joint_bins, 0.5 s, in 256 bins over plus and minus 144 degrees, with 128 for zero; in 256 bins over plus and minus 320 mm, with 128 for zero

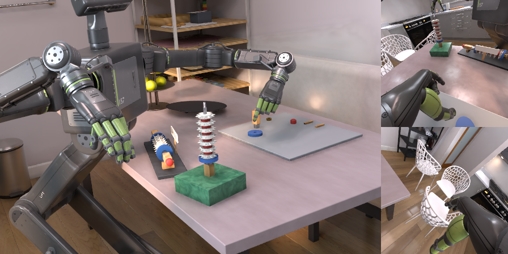R joints 93 111 -64 130 -95 84 -142, 299 -462 267, 0 0 -100, 94 -35 0, 96, tips 15 -12 123, 21 106 124, 4 106 125, -13 107 122, -28 104 102. L joints 78 55 -80 65 126 -98 -66, 435 329 112, -43 -4 -90, -8 100 0, 44, tips 15 -6 124, 15 -87 126, 6 -43 75, -10 -40 66, -21 -39 59. Torso joints 333. Base. Camera 816 -1284 604, -35 89 -30, 93 35 -8

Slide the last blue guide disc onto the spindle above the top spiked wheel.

128 128 128 128 128 128 128 255 128 128 128 128 128 128 128 128 128 128 128 128 128 128 128 126 126 126 114 127 124 116 115 128 128 128 128 128 128 128 128 128 128 128 128 128 128 128 129 128 128 128
